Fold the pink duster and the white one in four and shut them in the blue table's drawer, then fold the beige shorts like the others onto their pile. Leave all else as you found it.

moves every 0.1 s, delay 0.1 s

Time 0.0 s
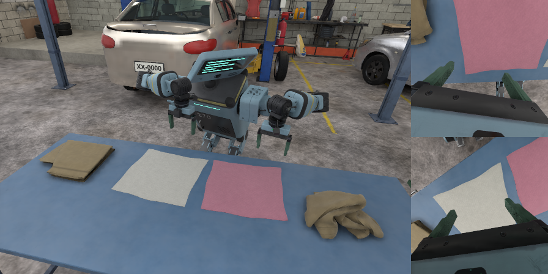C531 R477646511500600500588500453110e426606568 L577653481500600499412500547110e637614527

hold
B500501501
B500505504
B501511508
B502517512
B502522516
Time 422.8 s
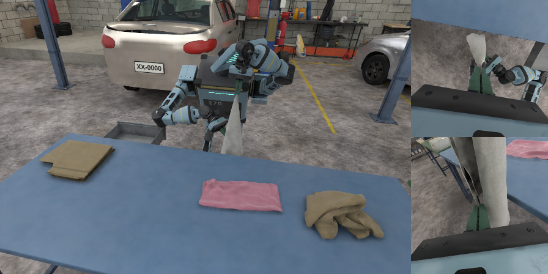C531 R540682557565545439431500427002e433679611 L543613550493600502404493527002e608596579

R481491509503497503500 L501504498501489500500
R478489511504496504500 L502505498501487501500
R477488511504496504500 L502506498501486501500
R478488510504496504500e479475508 L502506497501486500500
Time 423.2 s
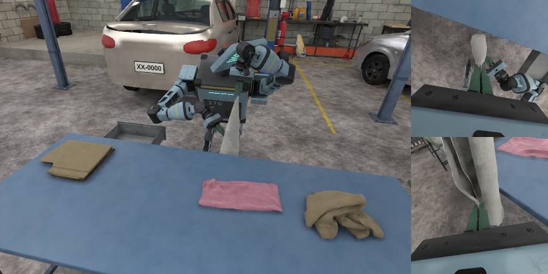C531 R531677561565551444435500424002e423671614 L544615550492600502401492509002e610596579

R478487508505496505500 L501506497502486500500
R478487507505495505500 L501506498502485500500
R479487505505495506500 L502507498501485500500
R480487504505495507500 L502506497501486501500
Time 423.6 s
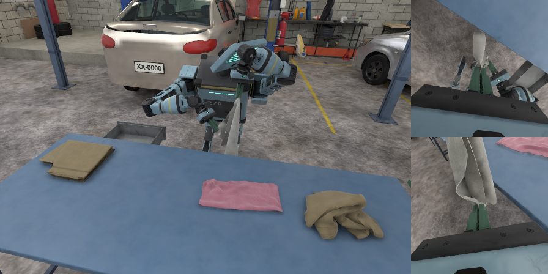C531 R522673564564558451439500421002e417663616 L545618549491600503401491489002e611597579

R481486503505495507500 L501506497501486501500
R480486501505495507500 L500506498502486500500e503499501
R480485500505495507500 L501506498502486500500e504498502
R481485500505495507500 L501506498502485501500
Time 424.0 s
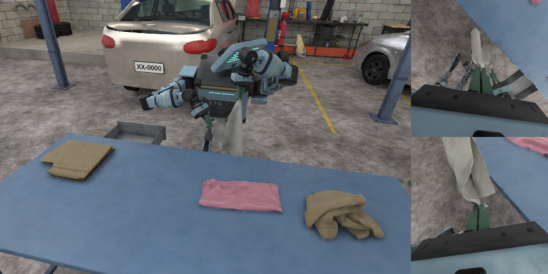C531 R512666564560569461446499416002e413652617 L545621547490599503406491466002e614597579

R481485499505495507500 L501506498502485501500
R481484498504494507500 L501506497502486501500
R481484497504494507500 L501506498502486501500
R482485497505495507500 L501506498502486501500
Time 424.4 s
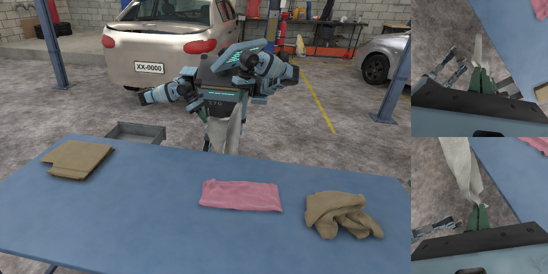C531 R505660564556577469452499412002e412647617 L546623546487599503415491448002e615598579

R483485498505495508500 L501506498503486501500
R483485499505495508500 L500506498503486501500
R483484499504495508500 L500506498502485501500
R483484498503495508500 L500506498502485501500
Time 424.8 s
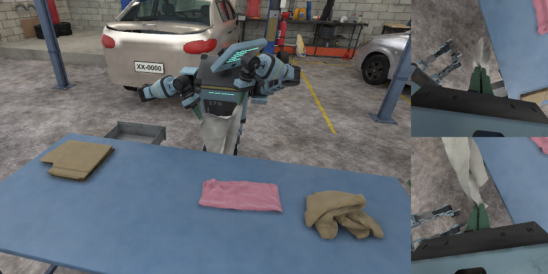C531 R498653563548585478459500409002e414640615 L546626546485599504428492431002e617599579

R483484498503495508500 L500506498502486501500e505499502
R483485498503495508500 L500506497503486501500e503498502
R484485498503495508500 L500505497503486501500e502500500
R484485497503496508500 L499505497503486500500e501505497
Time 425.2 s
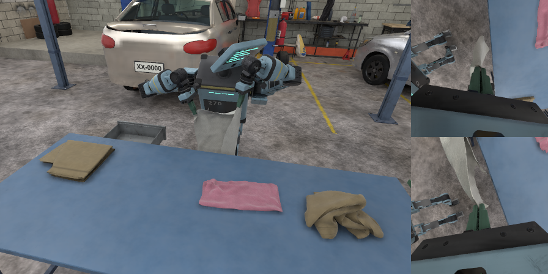C531 R489646561538591486467499405002e417632613 L546629544482598504447494416002e619599580

R484484497503496509500 L499505498503486500500e501509495
R484484497503495509500e508476498 L499506497503486500500
R485484496503495508500e508472500 L500505497502486500500
R485484496503496508500e508472502 L500504498502486500500
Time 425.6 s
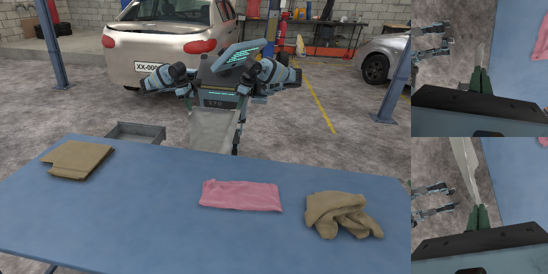C531 R483640560528596491473499404002e420626612 L546631543481598505463497407002e619601578

R487487497502496507500e508479500 L500504498502488500500
R490490498502497505500e506484501 L500504498502491500500
R492493498501498504500e504487502 L501502498501494500500
R494496499501499503500e502491503 L501502499501496499500
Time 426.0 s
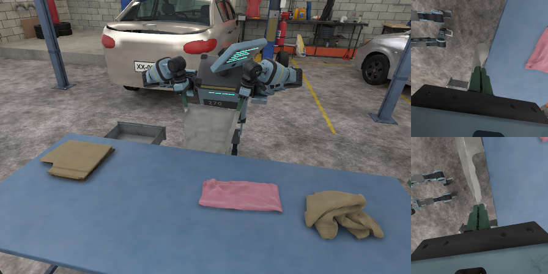C531 R478634558518598496479500402002e423615613 L545633543479598504481500402002e620601578

R496498500 L502501499
hold
hold
hold
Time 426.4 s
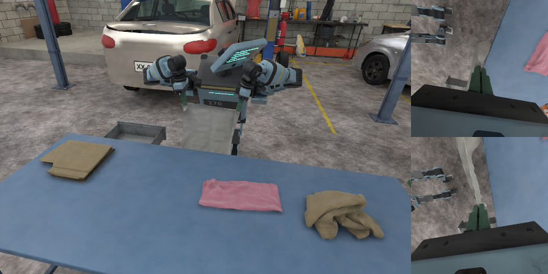C531 R478633558517599497480500402002e424613613 L545633542478598505484501401002e620601578

hold
hold
hold
hold
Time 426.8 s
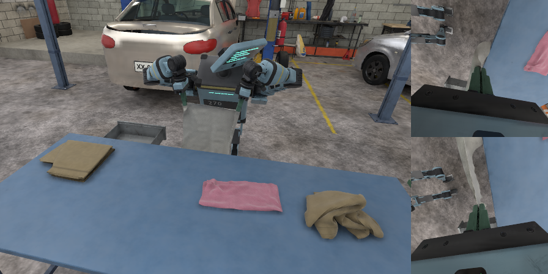C531 R478633558517599497480500402002e424613613 L545633542478598504484501401002e620601578

hold
hold
hold
hold
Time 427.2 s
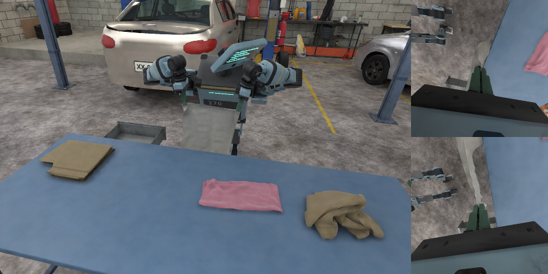C531 R478633558517599497480500402002e424613613 L545633542478598504484501401002e620601578

hold
hold
L503500499500500501500
L502501500501500504500
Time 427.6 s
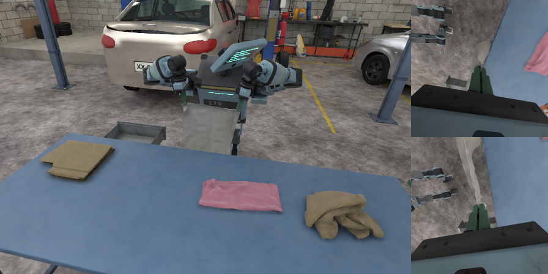C531 R478633558517599497480500402002e424613613 L545633542478597504484501401002e620602578

R498501499 L502501500502500508500
L502501499503500512500
R498500498 L501501499504500515500
L500501500504501516500
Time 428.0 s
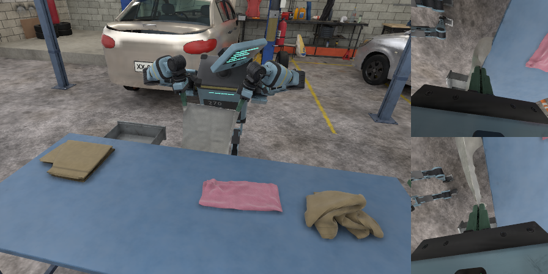C531 R477633557517599497480500402002e424613613 L544633543464593507484501401002e627607578

R499500499 L500500500504501517500
R499501499 L500499500505500517500
R499501498 L500499500505500516500
L500500499504500515500
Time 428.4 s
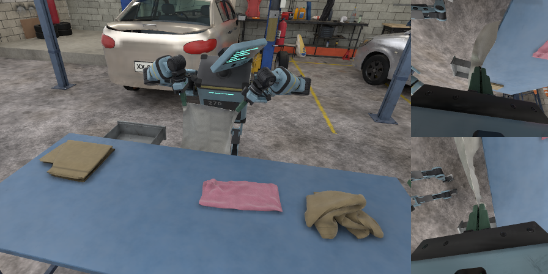C531 R477633557517599497480500402002e424613612 L544633543444582511483502401002e634614578

R500501499 L500500500502500511500
L500499500501500507500
R500500500
hold
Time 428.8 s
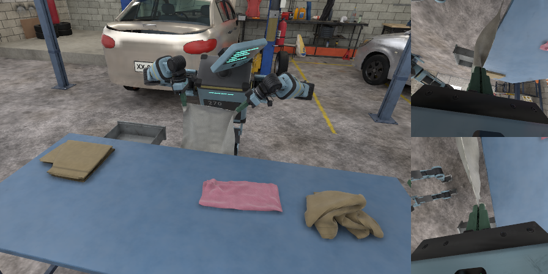C531 R477633556516599497480500402002e425613612 L544633543431571514483502401002e640620579

hold
hold
B500498500
B500493500
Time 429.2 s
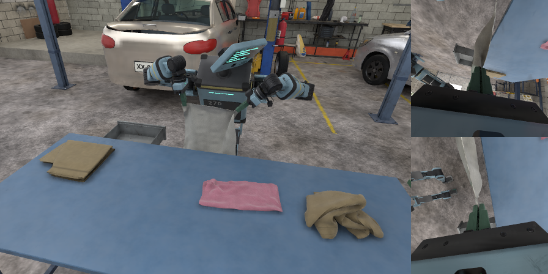C531 R477633556517599497480500402002e425613612 L544633543431571514483502402002e640620579

B500486500
L498500501500500500500 B501479499
B501474499
L499500500 B501470499
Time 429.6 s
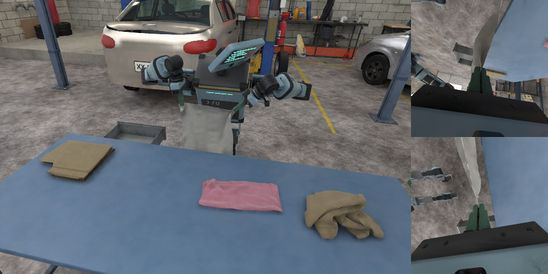C531 R471633558516599496480500402002e416613614 L537633544430570514483502402002e631620581

B501467500
B501466500
B501467499
B501469499
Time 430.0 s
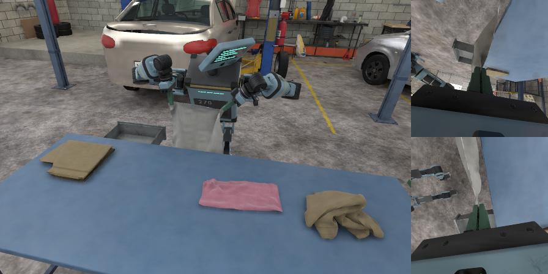C531 R458633560517599496479500402002e406613616 L524633546430570514483502402002e621620582

B501473499
B500478500
B500484500
B500491500
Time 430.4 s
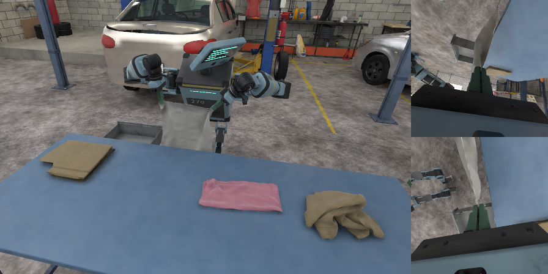C531 R445633562517599496479500402002e392613619 L511633548431571514482502402002e607620585

B503497500
B512500500
B526501499
B541500499
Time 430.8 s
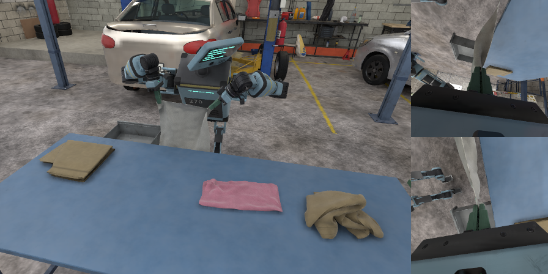C531 R443632560516599496479499402002e390613614 L510632546430570514482502402002e605620580

B552500499
B557500499
B556500499
B551499499
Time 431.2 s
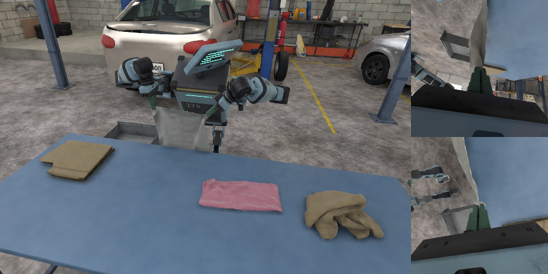C531 R439633541517599496479500402002e386614597 L505633526431571514482502402002e601620562

B541499500
B528500500
B513500500
hold
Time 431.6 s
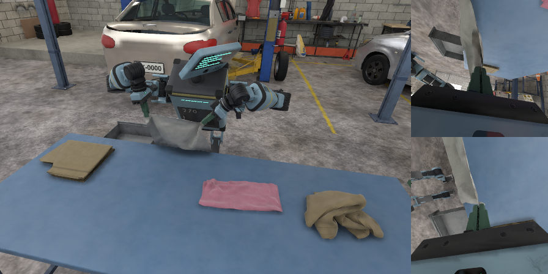C531 R434634521517599497479500402002e382613578 L500633507431571515482503402002e597620543

hold
L500499501500500500500
hold
hold
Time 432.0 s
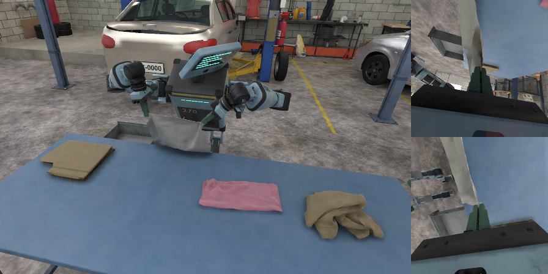C531 R434633523517599496479500402002e382613579 L501633508430570515482502402002e597620544

hold
hold
hold
hold
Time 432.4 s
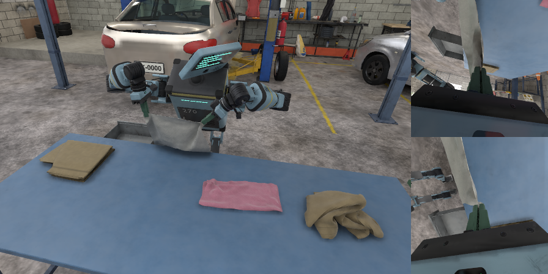C531 R434633522517599496479500402002e382613579 L501633508430570515482503402002e597620544

hold
hold
hold
hold
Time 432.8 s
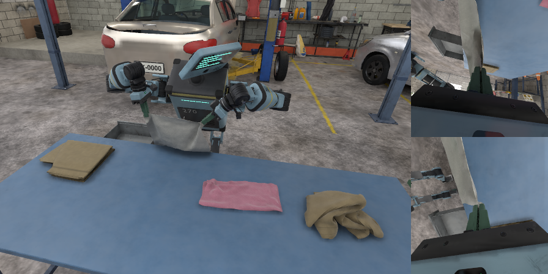C531 R434633522517599496479500402002e382613578 L501633508431570515482503402002e597620544

hold
L500500500
hold
hold
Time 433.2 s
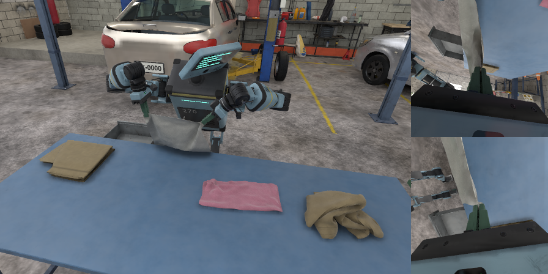C531 R434633522517599496479500402002e382613578 L501633508431570515482503402002e597620544

R499500499 L500500499
R499501497 L499501496
R498502492 L498502492
R496503488 L498503488
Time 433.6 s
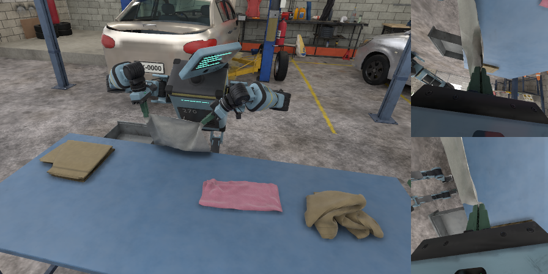C531 R434633522517599496479500402002e382614578 L500633507431570515482503402002e596620543

R495504484 L496505484
R494505480 L495506480
R493507477 L494507478
R493507477499499500500 L494507477
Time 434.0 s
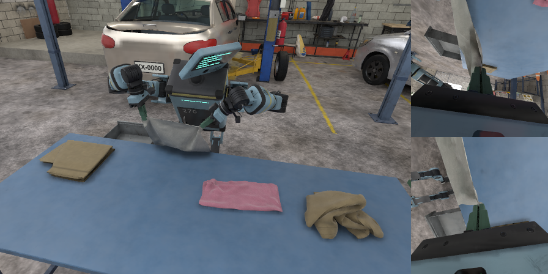C531 R433635515517599497479500402002e386614575 L499635501431570515482503402002e592621541

R493507477 L494508477499499500500
R494507477 L494508477
R494508477498500501500 L495508477498499500500
R493509476496500501500 L495508476498499500500e483499495
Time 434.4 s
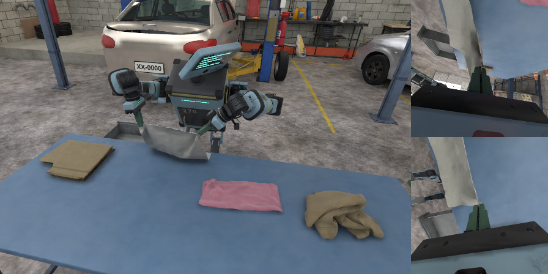C531 R430638503517598496480500402002e393616570 L497639489430570514482502402002e583623536

R493509477496501501500 L494509477498499500500
R493509478496501501500 L494509479498499500500
R494508480496500501500 L495508481498498500500
R495506483497500501500 L496506484
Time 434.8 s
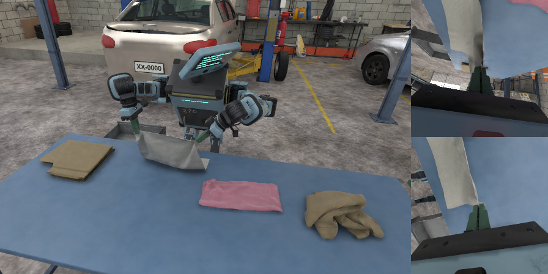C531 R428642493516598491479494402002e399617567 L495642480430571512483499401002e576624534

R497504489498500501500 L498504488499499500500
R498503493498500501500 L499503493499500500500
L500502496
R499501499
